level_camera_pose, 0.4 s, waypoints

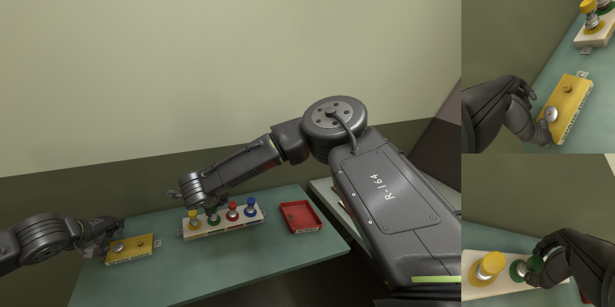R -55 471 378, -1 100 -2, 32 2 95, 33, tips 13 17 104, 20 62 105, 5 62 105, -8 34 56, -18 33 50. L -329 500 287, 0 100 0, -14 0 -99, 23, tips 13 -14 90, 14 -64 92, 5 -37 62, -8 -34 55, -18 -33 50. Base. Camera 1317, 0 56 83, 100 0 0
R486618345499600498532502595033t500500500i500500500m500500500r500500500l500500500 L418625322500600500486500401023t500500500i500500500m500500500r500500500l500500500 B500500500

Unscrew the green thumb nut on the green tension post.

R486617345500600500584500555023t500503500i500493500m500491500r500500499 L418625322500600500486500401024t500501500m500500499
